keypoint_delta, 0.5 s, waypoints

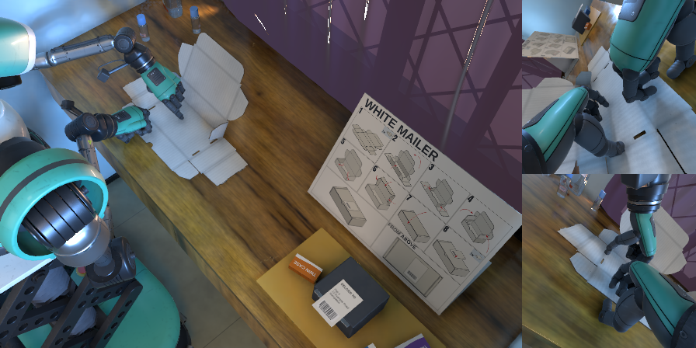R -332 1185 914, 15 98 16, 67 -22 71, 11, tips 17 29 106, 18 65 108, 7 43 74, -10 40 66, -22 39 60. L -249 1168 989, 18 97 15, -67 1 74, 49, tips 15 -3 124, 15 -91 125, 6 -44 74, -10 -40 66, -21 -39 59. Base. Camera 1185, 0 84 55, 100 0 0

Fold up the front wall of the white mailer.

R512504511500501496507499501t500500501i500501499m499500500r499500500l500500500 L496522497500502494493502500t505496501i502498501m500500500r499501501l500500499 B500500500
